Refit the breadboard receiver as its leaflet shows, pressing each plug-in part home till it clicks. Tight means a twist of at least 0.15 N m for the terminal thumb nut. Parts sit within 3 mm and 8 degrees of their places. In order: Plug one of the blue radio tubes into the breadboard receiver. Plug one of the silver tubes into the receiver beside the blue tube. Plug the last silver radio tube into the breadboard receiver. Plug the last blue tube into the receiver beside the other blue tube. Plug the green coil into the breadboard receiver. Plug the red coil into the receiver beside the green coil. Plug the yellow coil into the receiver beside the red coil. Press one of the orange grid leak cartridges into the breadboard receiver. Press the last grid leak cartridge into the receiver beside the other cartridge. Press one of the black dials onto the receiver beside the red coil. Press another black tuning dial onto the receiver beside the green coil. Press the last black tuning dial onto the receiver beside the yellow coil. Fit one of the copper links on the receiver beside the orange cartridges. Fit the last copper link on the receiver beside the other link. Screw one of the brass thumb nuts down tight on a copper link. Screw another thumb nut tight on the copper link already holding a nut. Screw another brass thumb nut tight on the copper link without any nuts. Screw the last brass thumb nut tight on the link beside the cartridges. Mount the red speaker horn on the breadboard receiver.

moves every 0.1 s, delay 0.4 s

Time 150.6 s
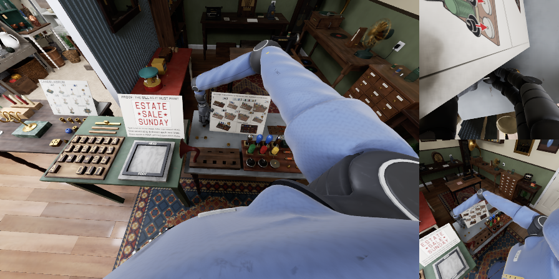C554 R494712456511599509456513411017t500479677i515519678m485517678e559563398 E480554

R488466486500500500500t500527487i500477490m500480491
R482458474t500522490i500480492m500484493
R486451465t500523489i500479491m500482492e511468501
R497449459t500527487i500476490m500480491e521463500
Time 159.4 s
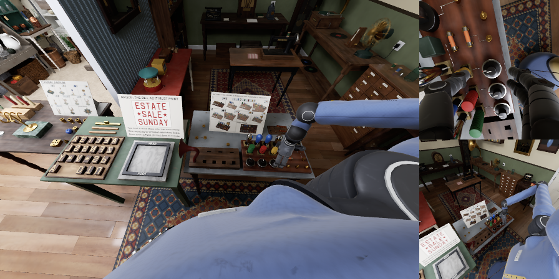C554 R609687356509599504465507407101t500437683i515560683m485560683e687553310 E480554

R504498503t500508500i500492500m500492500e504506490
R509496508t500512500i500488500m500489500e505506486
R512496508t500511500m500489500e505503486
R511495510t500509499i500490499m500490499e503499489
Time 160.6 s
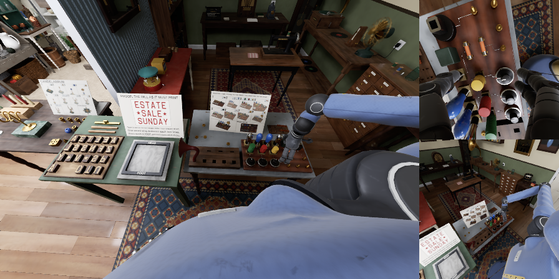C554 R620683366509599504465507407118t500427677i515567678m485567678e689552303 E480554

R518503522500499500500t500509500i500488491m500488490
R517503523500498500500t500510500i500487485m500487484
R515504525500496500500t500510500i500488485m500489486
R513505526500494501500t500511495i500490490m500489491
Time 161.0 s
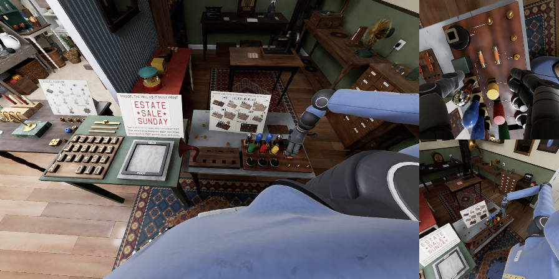C554 R629683375509600504465507407093t500436677i515552678m485552678e690552302 E480554

R512505527499493502500t500512489i500490496m500490497
R512504527499493502500t500512484i500490499m500489499
R510504528499491502500t500512486i500488500m500489500
R510504527499490502500t500510492i500495500m500495500
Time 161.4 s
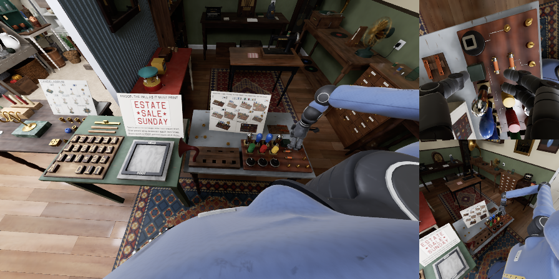C554 R636684385509600503468506405065t500448677i515535664m485535663e688552305 E480554

R509504527499489503500t500507497i500495500m500496500
R509505527499490503500t500506500m500498500
R508505527500493502500t500505500
R507505527501496501500t500508500
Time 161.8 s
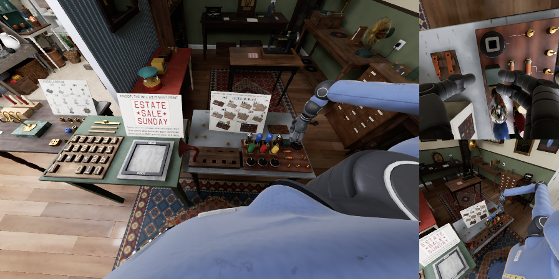C554 R641686397505600502479503402038t500464662i515524660m485523660e686552312 E480554

R506506527501497500500e488499526
R506506526500498500500t500506500e486498527
R505506525t500501499i500498499m500498499e486499525
R505508521501499500500t500504497i500495498m500495498
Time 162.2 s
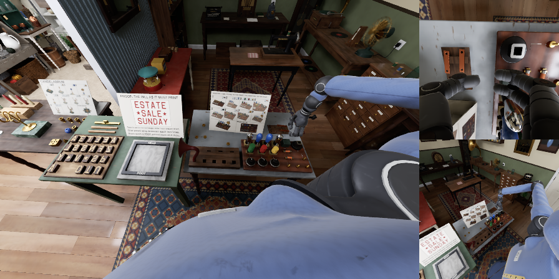C554 R645689409500600500493500400025t500472659i515519660m485519660e682552320 E480554

R505509518t500501499i500498499m500498499
R504509516t500501501i500501501m500501501
R503510514i500503501m500503501
R501510511
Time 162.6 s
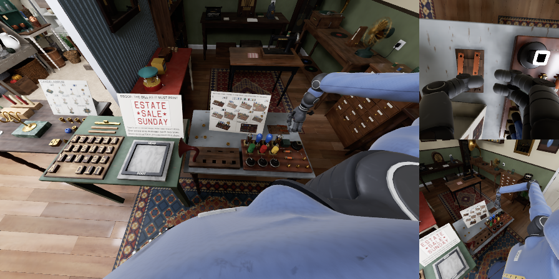C554 R648692421500600499496499400018t500479659i515519660m485519660e677552330 E480554

R501511506
R500511503
R500511501
R500510500
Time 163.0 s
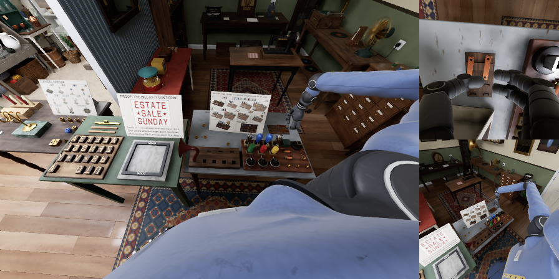C554 R649696429499600500497500400015t500480658i515517660m485517660e672553337 E480554

R500508499
R500505499
R499504499
R499504499
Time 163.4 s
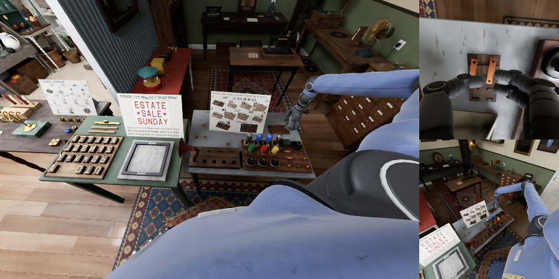C554 R650701431500600500497500400017t500480659i515519660m485519660e670555341 E480554

R499503499
R499502499
hold
hold
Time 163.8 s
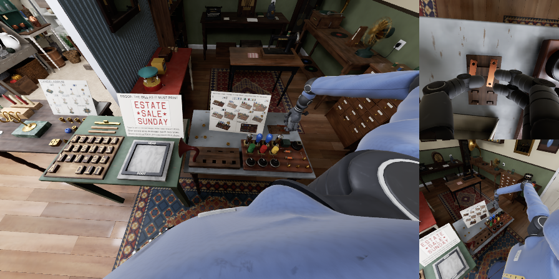C554 R650704431500600500497500400017t500480659i515519660m485519660e669556342 E480554

R500500498
hold
hold
hold
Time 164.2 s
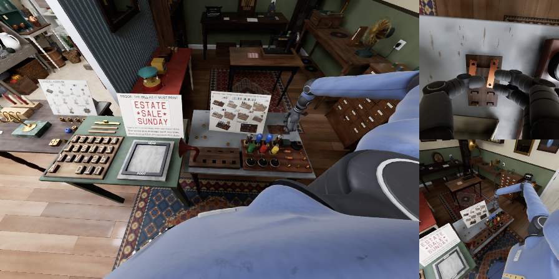C554 R650705431500600500497500400017t500480659i515519660m485519660e668556342 E480554

hold
R499499499
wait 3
R499500498500501500500
R498501496500504500500
R497502495500506499500
R497503494500506499500
R498503495500505500500
R499504496
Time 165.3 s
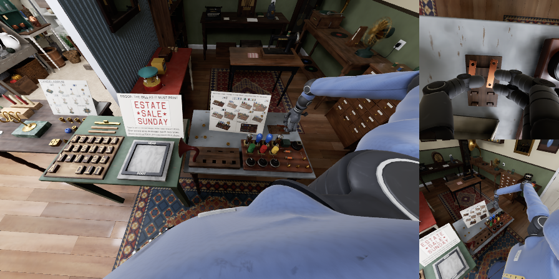C554 R650705431500600500495500400017t500480659i515519660m485519660e668556342 E480554

R499505498500501500500
R499506499
R499505499
R500505499
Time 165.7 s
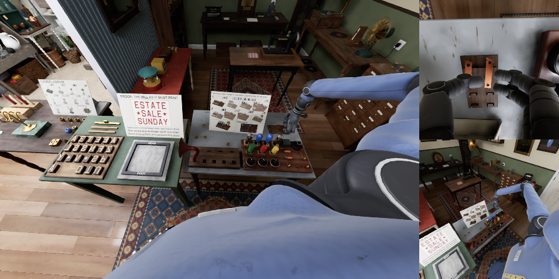C554 R649707429500600500487500401017t500480659i515519660m485519660e669557341 E480554

R500505499
R500505499
R499505498
R499505498
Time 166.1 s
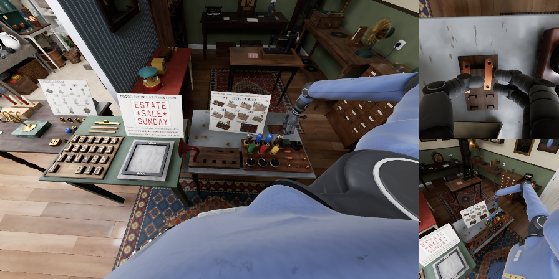C554 R649709429500600500487500401017t500480659i515519660m485519660e668558342 E480554

R499505498
R500505499e495502507
R500505499e495502507
Re496502506
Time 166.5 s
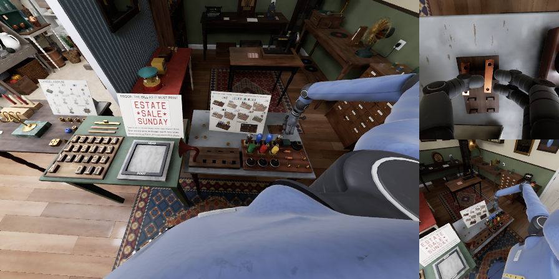C554 R649712429500600500487500401017t500480659i515519660m485519660e667558343 E480554

R499499499
hold
hold
hold
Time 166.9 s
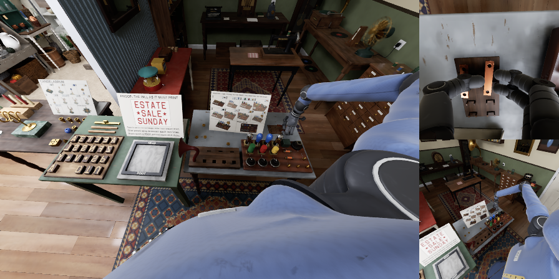C554 R649713429500600500487500401016t500480658i515519660m485519660e667559344 E480554

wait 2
Rt500503500i500498500m500497500
Rt500506500i500495500m500495500
R500500498
Rt500504500i500495500m500495500
Rt500500499i500500499m500499499
Rt500502498i500499499m500498499
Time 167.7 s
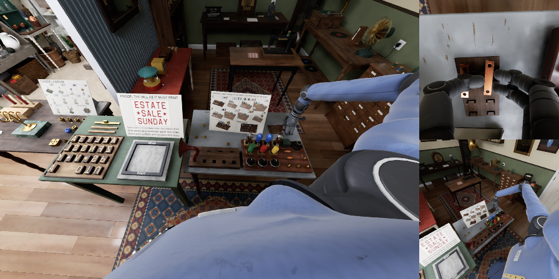C554 R649713429500600500487500401014t500481659i515518660m485518660e666558344 E480554

Rm500498498
Rt500503498i500498499
hold
hold
R499493498
